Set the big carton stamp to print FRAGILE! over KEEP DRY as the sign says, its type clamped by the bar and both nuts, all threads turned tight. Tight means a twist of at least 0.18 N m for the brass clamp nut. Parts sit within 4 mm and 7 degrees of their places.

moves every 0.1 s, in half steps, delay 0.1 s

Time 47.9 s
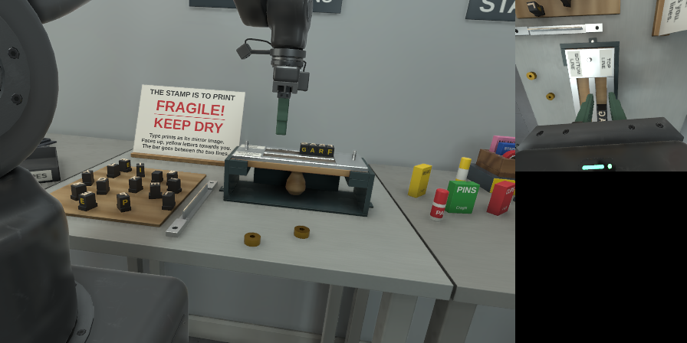C518 R508529415500600500506500600027e470413353

R395498510500484500500
R395500510500484500500
R398498511501484502500
R398498511501486502500
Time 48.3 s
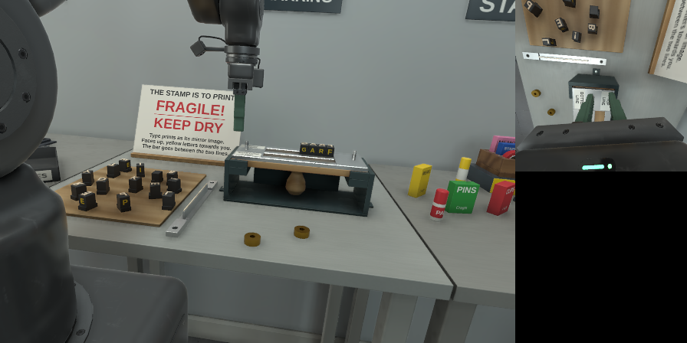C518 R486529418501600500495500600027e459411352

R398498511500486500500
R397502509500484500500
R397516509501484502500
R398532511501484502500
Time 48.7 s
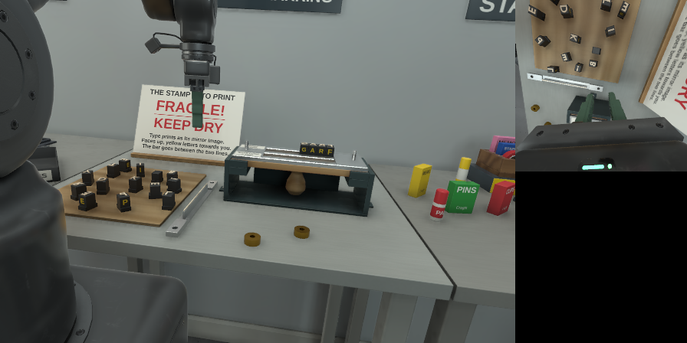C518 R464529420501600500484500599027e448410352

R398554511500486500500
R403570509500486500500
R419574505501488502500
R436566506501490502500
